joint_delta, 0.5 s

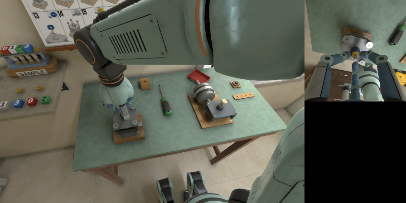R joints -38 3 105 -8 64 146, 329 244 160, -1 -1 -100, -26 -96 1, 27, tips 0 -21 146, 19 10 147, -19 11 147. Torso joints 150. Base. Camera 54 196 571, 57 -12 -81, -20 -98 0

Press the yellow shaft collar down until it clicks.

R498462481503556493523t500488500i510506500m490506500
